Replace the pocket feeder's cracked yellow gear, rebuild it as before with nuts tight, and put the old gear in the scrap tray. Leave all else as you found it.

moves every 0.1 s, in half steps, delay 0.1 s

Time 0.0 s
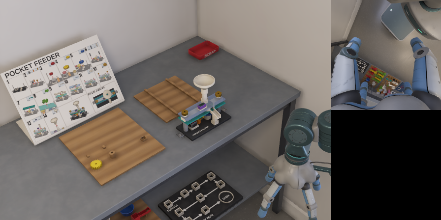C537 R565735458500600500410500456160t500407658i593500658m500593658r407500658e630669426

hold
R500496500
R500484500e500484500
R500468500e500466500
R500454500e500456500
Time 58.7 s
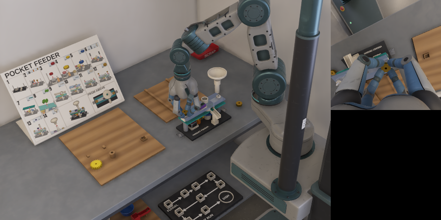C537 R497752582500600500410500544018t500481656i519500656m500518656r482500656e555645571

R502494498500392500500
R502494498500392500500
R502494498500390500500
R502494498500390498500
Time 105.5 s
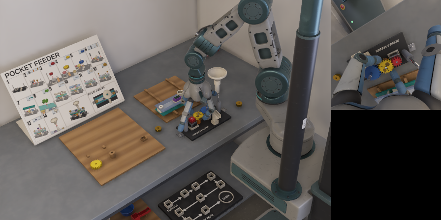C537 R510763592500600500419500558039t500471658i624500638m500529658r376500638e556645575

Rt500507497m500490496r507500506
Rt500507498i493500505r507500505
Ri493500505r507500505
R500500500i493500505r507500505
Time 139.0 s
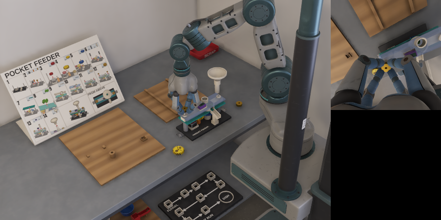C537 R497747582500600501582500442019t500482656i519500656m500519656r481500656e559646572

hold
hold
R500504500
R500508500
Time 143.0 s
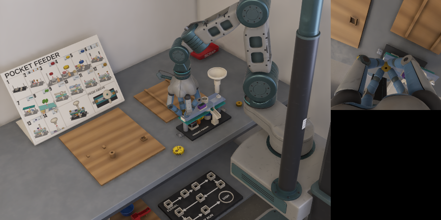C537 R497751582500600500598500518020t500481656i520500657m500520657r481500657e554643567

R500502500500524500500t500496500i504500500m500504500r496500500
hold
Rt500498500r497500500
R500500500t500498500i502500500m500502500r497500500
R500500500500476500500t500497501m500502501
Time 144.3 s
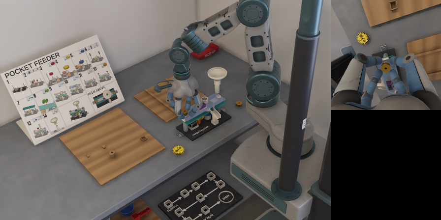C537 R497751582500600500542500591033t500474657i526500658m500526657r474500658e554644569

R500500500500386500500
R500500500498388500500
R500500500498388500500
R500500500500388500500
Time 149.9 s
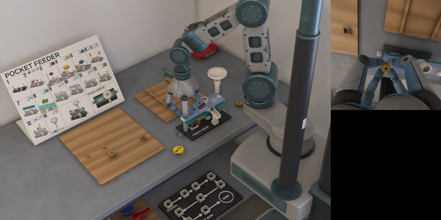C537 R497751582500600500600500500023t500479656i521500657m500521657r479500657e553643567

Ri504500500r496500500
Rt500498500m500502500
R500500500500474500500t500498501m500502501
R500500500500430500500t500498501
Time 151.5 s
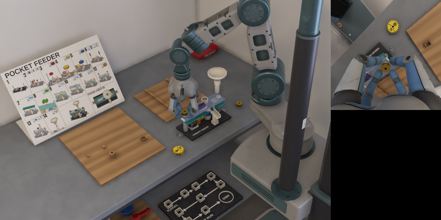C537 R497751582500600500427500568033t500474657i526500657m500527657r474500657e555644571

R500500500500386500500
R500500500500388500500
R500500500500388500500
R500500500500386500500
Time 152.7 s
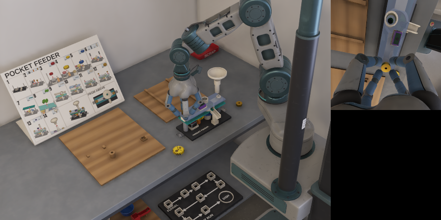C537 R497751582500600500517500402033t500474657i526500657m500527657r474500657e556646573

R498500500500386500500t500505500i495500500m500495500r505500500
R498500498500386500500
R502500500500412500500t500505500i495500500m500495500
R502500502500456500500t500505500i495500500m500495500r505500500
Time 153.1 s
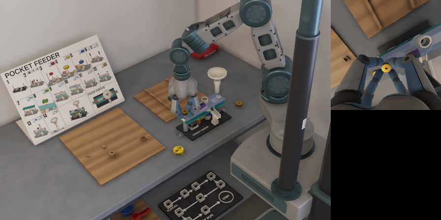C537 R497751582500600500579500438027t500478658i523500657m500523657r477500657e556646573

R500500500t500501500i499500500m500499500r501500500
Rt500505497i493500496m500493496r507500496
Rt500509495i486500493m500486493r514500493
R500500500500508500500t500512494i482500491m500482491r518500491
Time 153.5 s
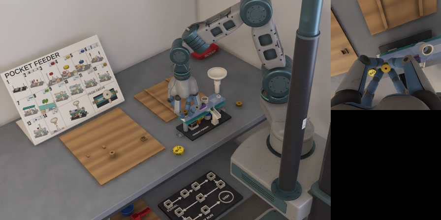C537 R497751582500600500589500455022t500480657i520500657m500521657r479500657e556646573

R500500500500546500500
R500500500500588502500r516500492
R500498500500610502500
R500498500500614500500
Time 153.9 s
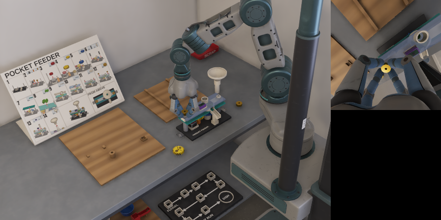C537 R497752582500600500562500422020t500481657i520500657m500520657r480500657e556646573

R500500500500614500500
R500500500500614500500
R500500500500612500500
R500500500500612500500
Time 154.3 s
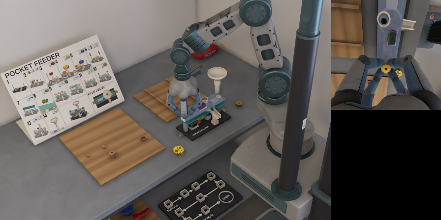C537 R497752582500600500483500401020t500481657i520500657m500520657r480500657e556646572

R500500500500614500500
R498500500500614500500e501502504
R498500500500614500500
R500498500500612500500
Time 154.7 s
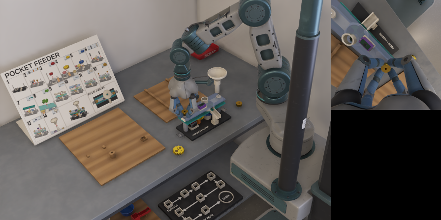C537 R497752582500600501416501446020t500481657i520500657m500520657r480500657e556645572

R498500500498612500500
R500500500500614500500
R500500500500614500500
R498500500500614500500
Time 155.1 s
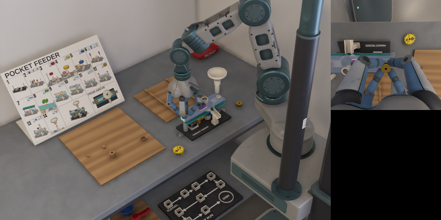C537 R497752582500600500403500526020t500481657i520500657m500520657r480500657e555645572

R500500500500614502500
R500500500500612500500
R500500500500612500500
R500500500500614500500
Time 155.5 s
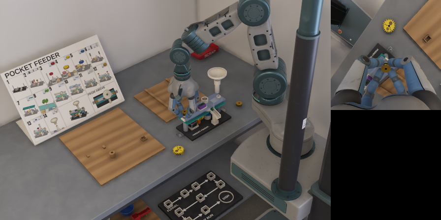C537 R497752582500600500454500589020t500481657i519500657m500520657r480500657e555645571

R500500500500614500500
R500500500500614500500
R500500500500612500500
R500500500500612500500
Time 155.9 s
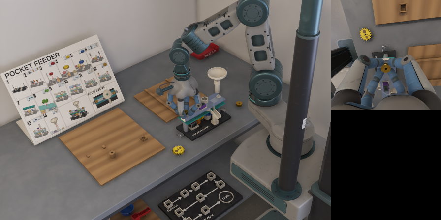C537 R497752582500600500535500594020t500481657i519500657m500520657r480500657e554644570

R500500500500614500500
R500500500500614500500t500508496i488500494m500488494r512500494e501500496
R500500500500612500500t500503499i496500498m500496498r504500498
R500500500500604500500t500499500i501500500m500501500r499500500
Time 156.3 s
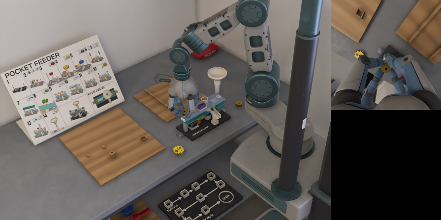C537 R497752582500600500593500537021t500481657i520500657m500520657r480500657e553644568

R500500500500568500500t500497500i503500500m500503500r497500500
Rt500496500i504500500m500504500r496500500
Rt500496500
Rt500497500i503500500
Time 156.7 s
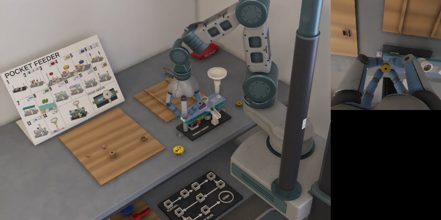C537 R497752582500600500600500498028t500477657i523500657m500524657r476500657e553643567

Rt500498500i502500500r498500500
R500500500500476500500i502500500m500501500
R500500500500432500500
R500500500500398500500t500499500m500501500
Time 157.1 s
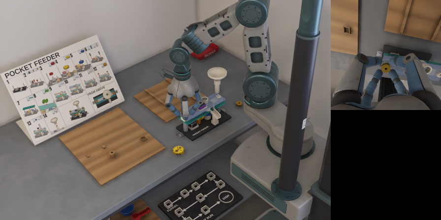C537 R497752582500600500599500511032t500474657i526500657m500525657r474500657e553643567

R500500500500388500500
R500500500500388500500
R502500500500388500500
R500498502500386500500
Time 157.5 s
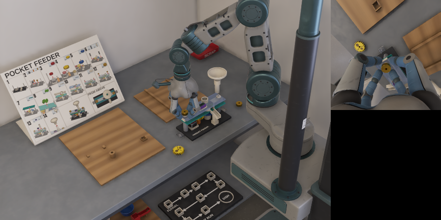C537 R497752582500600500560500580034t500474657i526500657m500526657r474500657e553644569

R500498500500386500500
R500500500500388500500
R500500500500388500500
R500500500500386500500
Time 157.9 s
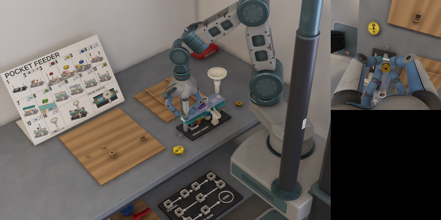C537 R497752582500600500481500598034t500474657i526500657m500526657r474500657e554644570

R500500500500386500500
R500500500500388500500
R500500500500388500500
R500500500500386500500
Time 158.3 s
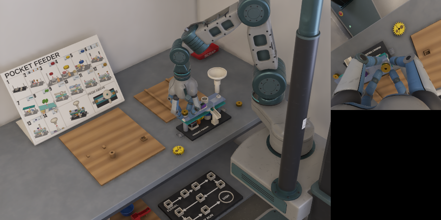C537 R497752582500600500415500552034t500474657i526500657m500526657r474500657e555645571

R500500500500386500500
R500500500500388500500
R500500500500388500500
R500500500500386500500
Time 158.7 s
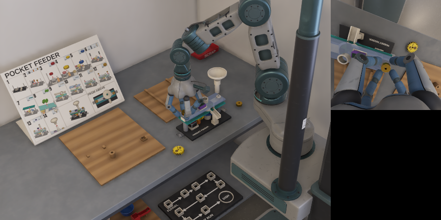C537 R497752582500600500404500472034t500474657i526500657m500526657r474500657e555645572

R500500500500386500500
R500500500500388500500
R500500500500388500500
R500500500502388500500
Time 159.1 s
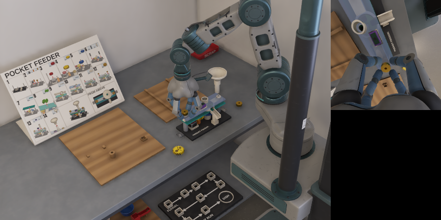C537 R497752582500600500456500410034t500474657i526500657m500526657r474500657e556645572

R500500500502386500500
R500500500500386500500
R502500500500388500500
R502500500500388500500t500504500i496500500m500496500r504500500
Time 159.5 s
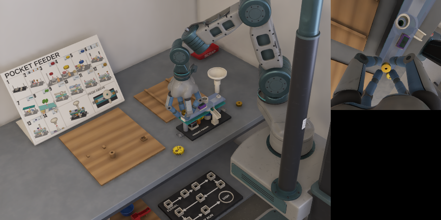C537 R497752582500600500537500407034t500474657i526500657m500526657r474500657e556646573

R500498500500386500500
R498500500500412500500t500504500i496500500m500496500
R500500500500456500500t500504500i496500500m500496500r504500500
Rt500504500i496500500m500496500r504500500
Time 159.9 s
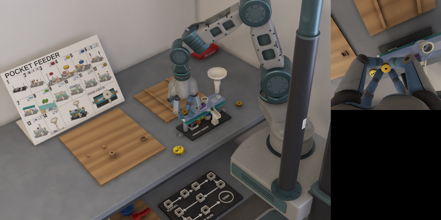C537 R497752582500600500588500453026t500478657i522500657m500522657r478500657e556646573

Rt500504500i496500500m500496500
Rt500502499i497500498m500497498r502500499
R500500500500508500500t500506497i490500495m500490495r509500496
R500500500500546500500t500510494i484500491m500483491r516500491e505504503
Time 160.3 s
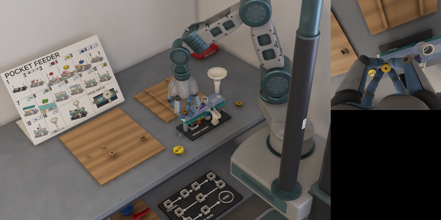C537 R497752582500600500589500454022t500480657i521500657m500521657r480500657e556646573

R500500500500588500500t500511494i483500491m500483491r517500491
R500498500500610502500t500510495r515500492
R500498500500614500500
R500498500500614500500
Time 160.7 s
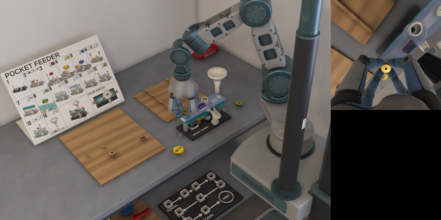C537 R497752582500600500544500410019t500481656i520500656m500519657r481500656e556647573

R500498500500614500500
R500498500500614500500
R500498500500612500500
R500498500500612500500
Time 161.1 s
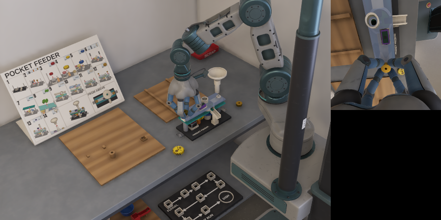C537 R497752582500600500463500407019t500481656i520500656m500519657r481500656e556646573

R500498500500614500500
R500498500500614500500
R500498500500612500500
R500498500500612500500
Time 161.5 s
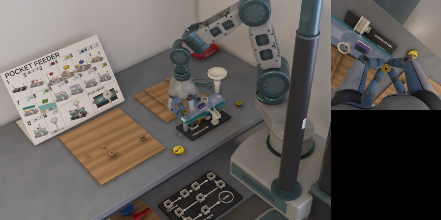C537 R497752582500600500411500455019t500481656i520500656m500519657r481500656e555645572

R500498500500614500500
R500498500500614500500
R500498500500614500500e502502502
R500498500498614500500
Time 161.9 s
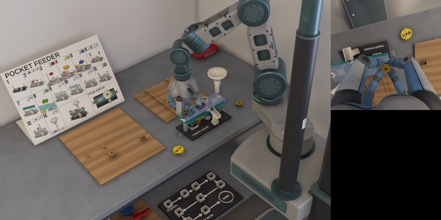C537 R497752582500600500411500545019t500481656i519500656m500519657r481500656e555645571

R500496500498612502500
R500498500500612500500
R500498500500614500500
R498496500500614500500
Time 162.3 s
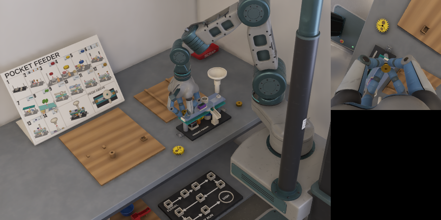C537 R497752582500600500463500593019t500481656i519500656m500519656r481500656e555645571

R498496500500614500500
R500498500500614500500
R500496500500612500500
R500496500500612500500
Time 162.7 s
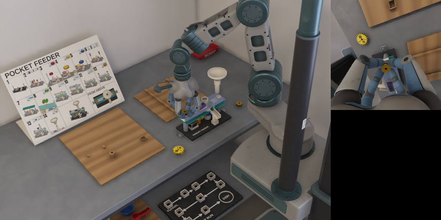C537 R497752582500600500554500584019t500481656i519500656m500519657r481500656e554644570

R500496500500614500500t500507496i488500494m500488494r512500494
R500496500502614500500t500502499i496500498m500496498r504500498e499498496
R500496500502606500500t500499500i501500500m500501500r499500500
R500496500500566500500t500497500i503500500m500503500r497500500
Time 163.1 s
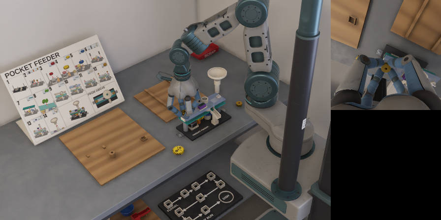C537 R497752582500600500598500518021t500480656i520500657m500520657r480500657e553644568

R500498500500524500500t500496500i504500500m500504500r496500500
R500500500500504500500
hold
R500500500t500498500i502500500m500502500r498500500
R500500500500474500500
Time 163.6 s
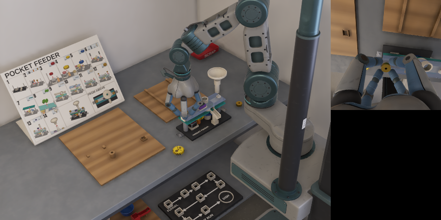C537 R497752582500600500600500498029t500476657i524500657m500524657r476500657e553644568

R500500500500430500500t500498501i502500501r498500501
R500500500500398500500m500501501
R502500500500388500500
R502500500500388500500
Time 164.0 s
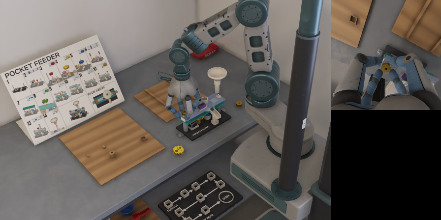C537 R497752582500600500592500540033t500474657i526500657m500526657r474500657e553644568

R500500502500388500500
R500500500500386500500
R500500500500386500500
R500498500500388500500
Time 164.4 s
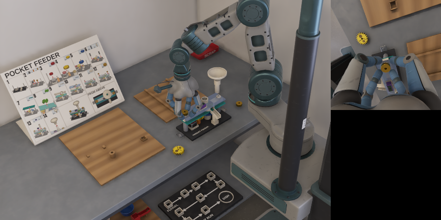C537 R497752582500600500532500595034t500473658i527500658m500526658r474500658e554644570

R500500500500388500500
R500500500500386500500
R500500500500386500500
R500500500500388500500
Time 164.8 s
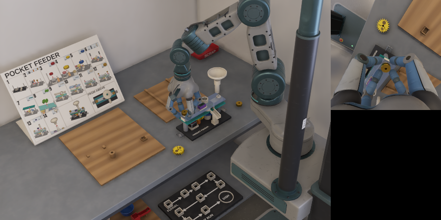C537 R497752582500600500451500587034t500473658i527500658m500526658r474500658e555644571

R500500500500388500500
R500500500500388498500
R500500500500386498500
R500500500500386500500
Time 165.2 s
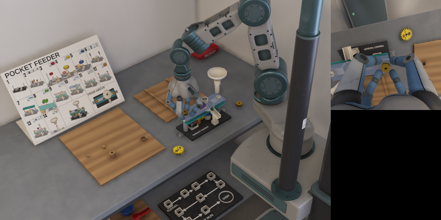C537 R497752582500600500403500523034t500473658i527500658m500526658r474500658e555645572

R500500500500388500500
R500500500500388500500
R500500500500386500500
R500498500500386500500
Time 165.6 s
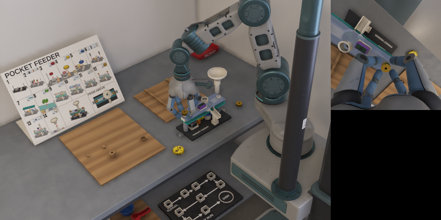C537 R497752582500600500417500444034t500473658i527500658m500526658r474500658e555645572

R500498500500388500500
R500500500500388500500
R500500500500386500500
R500500500500386502500
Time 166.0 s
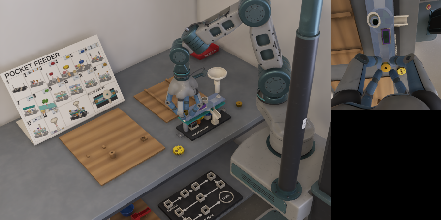C537 R497752582500600500476500403034t500473658i527500658m500526658r474500658e555646572

R500500500500388502500
R502500500500388500500t500505500i495500500m500494500r505500500
R500500500500388500500
R500500500500412500500t500505500i494500500m500494500r506500500
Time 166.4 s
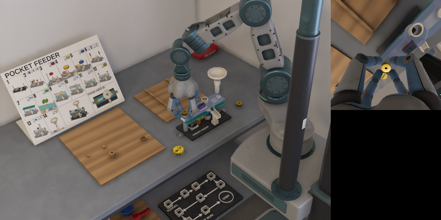C537 R497752582500600500564500423032t500475658i526500658m500525658r475500658e556646573

R500500500500456500500t500505500i494500500m500495500r506500500
R500500500500488500500t500503499i496500498m500495498r504500498
Rt500508495i487500493m500486492r513500493
Rt500514492i478500487m500477486r521500487
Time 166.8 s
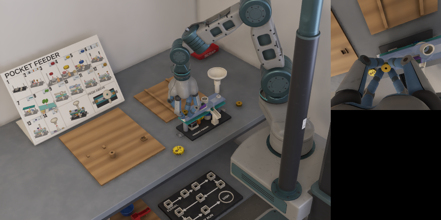C537 R497752582500600500589500455021t500480658i521500658m500520658r480500658e556646573

R500498500500508500500t500512494i482500490m500481489r518500490
R500498500500546500500t500510495i483500491m500482490r516500491
R500498500500588500500m500482491e504502501
R500496500500610500500t500511495i482500491m500481490r518500491
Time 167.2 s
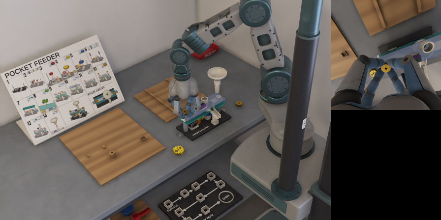C537 R497752582500600500582500443019t500481656i519500657m500518657r482500656e556646573

R500496500500614500500t500513494i479500489m500478488r520500489
R500498500502614500500t500515493i477500487m500476486r523500487
R500498500502612500500t500515492i476500486m500475485r524500486
R500496500500612500500
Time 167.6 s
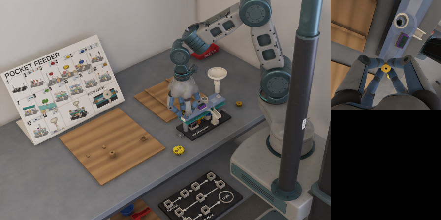C537 R497752582500600500515500401018t500481656i519500657m500518657r482500656e556646573

R500496500500614500500t500515492
R500498500500614500500
R500496500500614500500
R500496500500612500500
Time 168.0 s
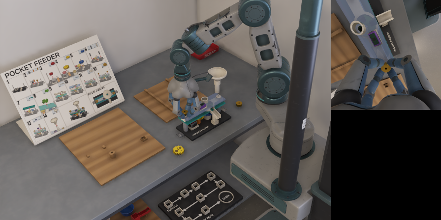C537 R497752582500600500437500423018t500481656i519500657m500518657r482500656e555646572

R500496500500612500500e502500502
R500496500500614500500
R500496500500614500500
R500496500500614500500
